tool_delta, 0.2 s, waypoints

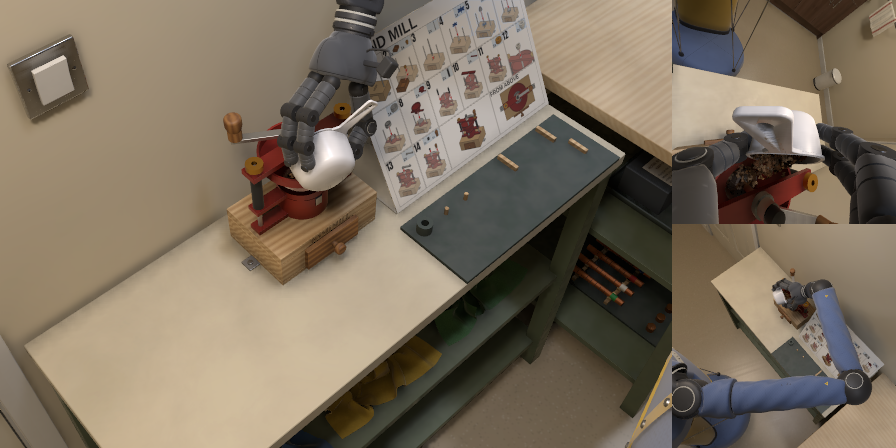R -12 849 814, -21 73 -65, -68 -59 -44, 73, tips 0 -45 177, 15 47 179, -15 52 178. Base. Camera 1095, 0 78 63, 100 0 0

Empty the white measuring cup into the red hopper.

R497502499496502505485t500516497i500491499m500486499
